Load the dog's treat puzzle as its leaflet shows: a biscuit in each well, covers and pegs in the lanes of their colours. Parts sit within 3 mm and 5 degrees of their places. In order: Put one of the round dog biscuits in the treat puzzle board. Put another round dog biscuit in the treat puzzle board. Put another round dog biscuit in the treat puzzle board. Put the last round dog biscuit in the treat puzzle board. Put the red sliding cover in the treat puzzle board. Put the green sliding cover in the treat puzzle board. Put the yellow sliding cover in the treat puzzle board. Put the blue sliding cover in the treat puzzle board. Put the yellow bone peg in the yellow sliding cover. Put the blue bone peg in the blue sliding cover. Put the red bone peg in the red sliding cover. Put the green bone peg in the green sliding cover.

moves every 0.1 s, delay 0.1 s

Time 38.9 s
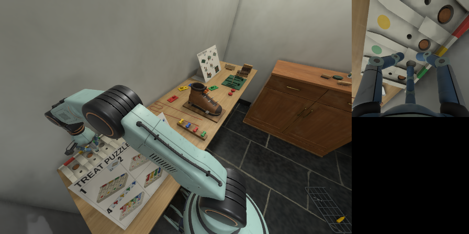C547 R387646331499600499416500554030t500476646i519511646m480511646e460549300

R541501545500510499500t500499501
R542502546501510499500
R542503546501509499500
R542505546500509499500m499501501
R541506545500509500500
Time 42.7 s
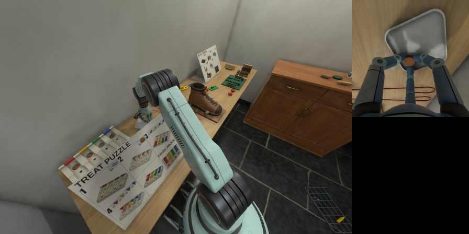C547 R444663395500600500446500584022t500480647i513508647m481510648e484553333

Rt500509496i492495495m512494494
Rm511494495
Rm509493496
hold
hold
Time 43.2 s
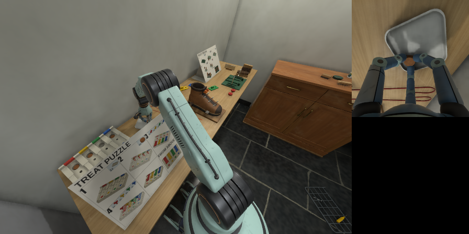C547 R444663395500600500446500584020t500481646i513508646m483510647e484553333

R499490499
R496480496500499500500
R486479487500498500500
R475483477500496500500
R464485468500494500500
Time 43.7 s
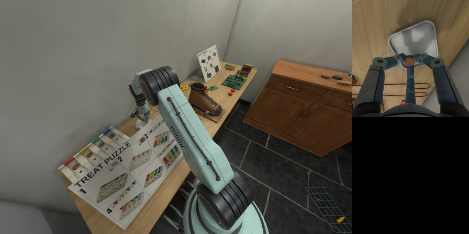C547 R439656391500600500444500583020t500481646i513508646m483510647e483549330

R457487461500492500500
R454488458500491500500
R453490458500491500500
R453491458499491500500
R453493457499490500500
